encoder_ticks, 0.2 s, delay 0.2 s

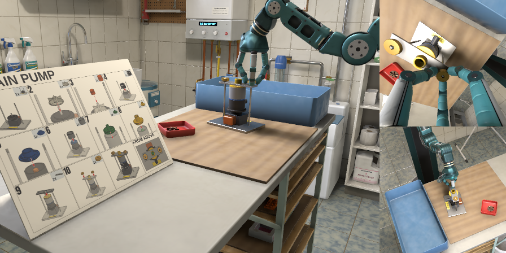R joints -19 38 85 -8 -83 -169, 601 163 177, 0 0 -100, -99 -11 0, 25, tips 0 -21 152, 18 10 153, -18 10 154. Torso joints 811. Base. Camera -91 1160 371, 67 -68 -29, -71 -70 2
1832,2478,3012,1955,1102,123,25,0,-21,152,18,10,153,-18,10,154,811,0,0,2048

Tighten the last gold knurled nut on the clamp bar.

1783,2525,2918,1693,1004,517,7,0,-9,147,5,2,145,-2,1,145,811,0,0,2048
